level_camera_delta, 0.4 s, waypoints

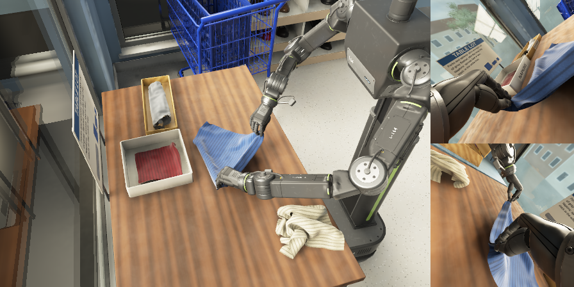R 145 993 956, -7 99 -10, -59 -12 -80, 0, tips 12 31 105, 17 40 105, 3 39 106, -10 38 103, -23 40 92. L -4 1002 738, -37 89 25, 74 45 -51, 0, tips 14 -31 105, 21 -38 104, 5 -39 106, -11 -38 103, -24 -40 92. Base. Camera 1906, -2 74 68, 100 3 0

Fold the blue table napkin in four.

R495451498492495505501t503523490i500488495m502493496r500500500l500500500 L488452495501490502500t501479492i495509496m499507496r500500500l500499500 B500500500
